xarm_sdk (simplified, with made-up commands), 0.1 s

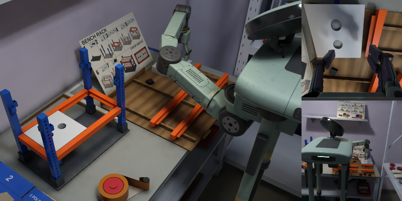R 702 -401 127, 0 0 -100, -100 -9 0, 80. Base. Camera -3 942 1043, 42 -65 -63, -83 -56 2
arm.set_servo_cartesian([702.3, -400.6, 126.5, -179.8, -0.3, -84.9])
arm.set_gripper_position(567)
base.move(0.0, 0.0, 0.0)

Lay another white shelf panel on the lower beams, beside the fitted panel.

arm.set_servo_cartesian([702.3, -400.6, 109.5, -179.8, -0.3, -84.9])
base.move(0.0, 0.2, 0.0)
